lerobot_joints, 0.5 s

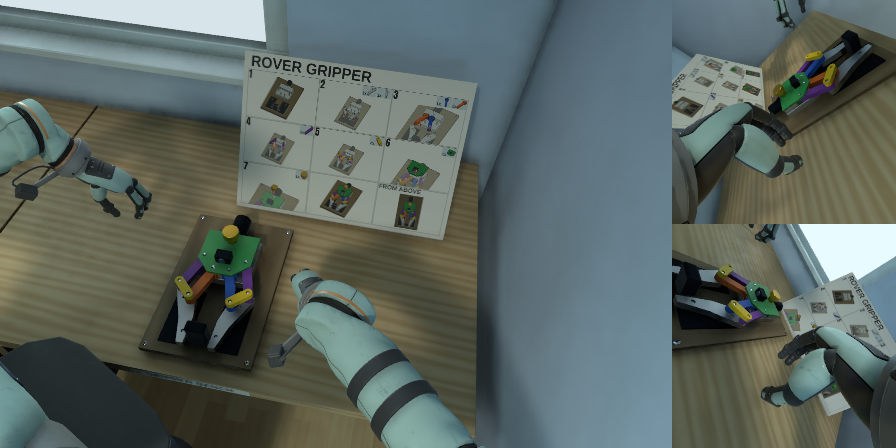R joints 62 77 -66 130 73 -47 32, 424 -154 108, 12 2 -99, 55 83 9, 43, tips 12 11 104, 18 67 106, 3 67 105. L joints 17 50 -5 134 96 -101 29, 379 216 106, 0 0 -100, -65 76 0, 24, tips 12 -21 104, 18 -58 105, 3 -57 105. Torso joints 244. Base. Camera 132 -392 785, 52 35 -78, 60 -80 4
{"right_j1.pos": 62.3, "right_j2.pos": 77.1, "right_j3.pos": -65.8, "right_j4.pos": 130.4, "right_j5.pos": 73.4, "right_j6.pos": -47.2, "right_j7.pos": 32.4, "right_grip.pos": 54, "right_thumb_x.pos": 12.0, "right_thumb_y.pos": 11.4, "right_thumb_z.pos": 104.0, "right_index_x.pos": 17.7, "right_index_y.pos": 67.1, "right_index_z.pos": 105.5, "right_middle_x.pos": 3.4, "right_middle_y.pos": 67.3, "right_middle_z.pos": 105.1, "left_j1.pos": 16.6, "left_j2.pos": 49.8, "left_j3.pos": -4.5, "left_j4.pos": 134.3, "left_j5.pos": 95.7, "left_j6.pos": -100.9, "left_j7.pos": 28.9, "left_grip.pos": 29, "left_thumb_x.pos": 12.2, "left_thumb_y.pos": -21.3, "left_thumb_z.pos": 103.8, "left_index_x.pos": 18.1, "left_index_y.pos": -57.8, "left_index_z.pos": 105.2, "left_middle_x.pos": 3.0, "left_middle_y.pos": -57.5, "left_middle_z.pos": 104.9, "t1.pos": 243.6, "forward.pos": 0.0, "left.pos": 0.0, "turn_left.pos": 0.0}

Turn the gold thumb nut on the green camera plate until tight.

{"done": true}
